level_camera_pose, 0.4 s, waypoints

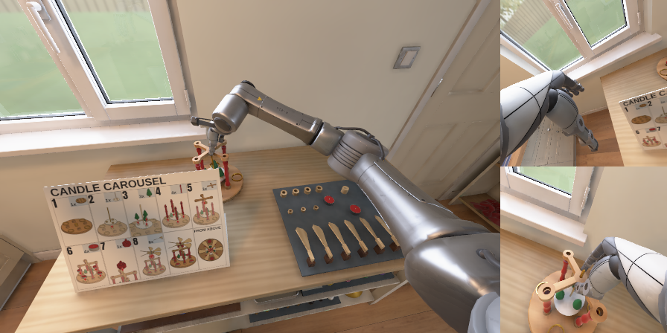R -144 419 581, -30 95 0, -13 -4 99, 14, tips 15 29 134, 16 72 135, 7 48 72, -11 45 64. L -538 162 233, 1 100 0, 41 0 -91, 104, tips 9 10 133, 25 -112 135, 6 -113 135, -11 -113 131. Base. Camera 1389, 0 66 75, 100 0 0
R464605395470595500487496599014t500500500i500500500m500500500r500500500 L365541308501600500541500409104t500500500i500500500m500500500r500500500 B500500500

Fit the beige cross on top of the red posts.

R464608395470595500487496599000t499505499i501495499 L366541308
